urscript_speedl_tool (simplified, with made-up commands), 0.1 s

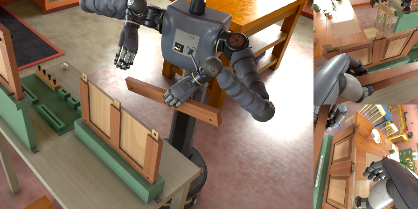R -60 712 1077, -36 93 4, 18 11 -98, 50, tips 15 14 124, 21 79 125, 4 80 125, -13 80 122, -28 82 109. L 132 817 1015, -27 84 46, 71 -16 69, 19, tips 14 -29 124, 20 -63 125, 4 -63 125, -13 -63 121, -27 -61 109. Base. Camera 1194, 6 65 76, 100 -10 0

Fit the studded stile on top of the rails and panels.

right: speedl(in_tool([-0.071, -0.009, -0.008, -0.17, 0.45, 0.45]), a=5)
right: rq_move(121)
right: set_thumb([0.000, 0.000, 0.000])
right: set_index([0.000, 0.000, 0.000])
right: set_middle([0.000, 0.000, 0.000])
right: set_ring([0.000, 0.000, 0.000])
right: set_little([0.000, 0.000, 0.000])
left: speedl(in_tool([0.000, 0.000, 0.000, 0.00, 0.00, 0.00]), a=5)
left: rq_move(244)
left: set_thumb([0.000, 0.000, 0.000])
left: set_index([0.000, 0.000, 0.000])
left: set_middle([0.000, 0.000, 0.000])
left: set_ring([0.000, 0.000, 0.000])
left: set_little([0.000, 0.000, 0.000])
set_base([0.000, 0.000, 0.00])
